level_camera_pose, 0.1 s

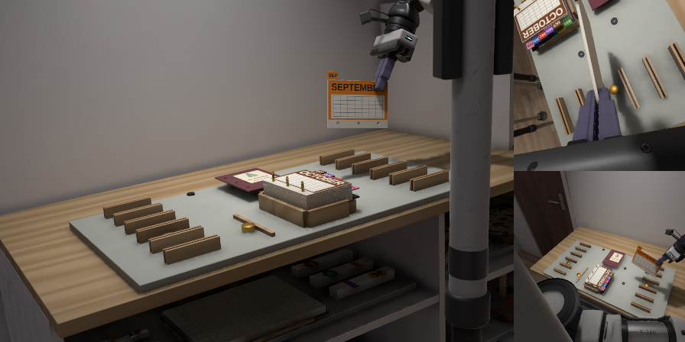R 257 204 1431, -43 84 -32, -34 18 92, 2. Base. Camera 418, -2 26 97, 100 8 0
R564551608457584468466518592002 B500500500

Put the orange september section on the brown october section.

R561549601450578463476529593000
